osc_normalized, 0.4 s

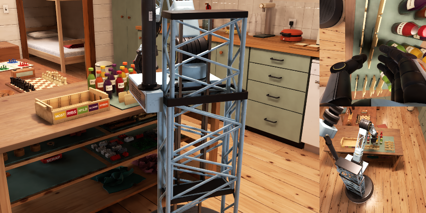R 643 27 964, 16 8 -98, 82 54 18, 30, tips 0 -28 176, 30 25 178, 0 25 178, -30 25 178. Base. Camera -1354 562 1464, 90 -28 -33, -30 -96 0

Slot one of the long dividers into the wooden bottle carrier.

[0.025, 0.153, -0.128, 0.027, -0.023, -0.180, 0.60, 0.000, 0.000, 0.000, 0.000, 0.000, 0.000, 0.000, 0.000, 0.000, 0.000, 0.000, 0.000, 0.000, 0.000, 0.000]
